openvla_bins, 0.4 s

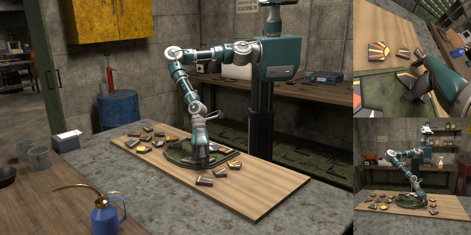R 122 181 1268, 5 95 32, 1 32 -95, 96, tips 15 -10 124, 23 100 126, 6 105 126, -10 40 66, -21 39 59. Base. Camera 636, -6 -95 -32

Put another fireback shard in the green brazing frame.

115 107 134 129 139 131 255 128 128 128 128 128 128 128 128 128 128 128 128 128 128 128 128 128 128
